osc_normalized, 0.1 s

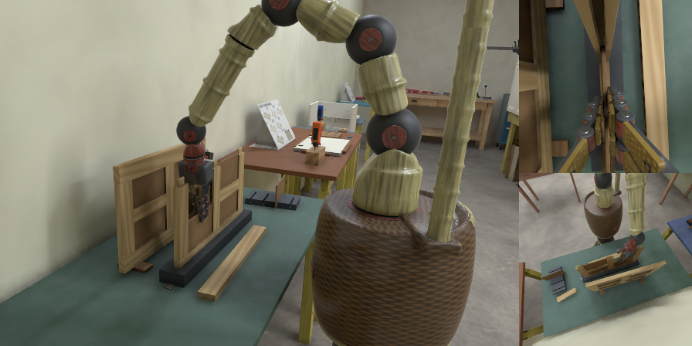R 534 -195 154, -6 -21 -98, -95 32 0, 5. Base. Camera 349 959 627, 1 -96 -28, -100 -2 4

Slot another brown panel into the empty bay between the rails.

[-0.003, 0.000, 0.001, 0.000, 0.000, 0.000, 0.69, 0.000, 0.000, 0.000]
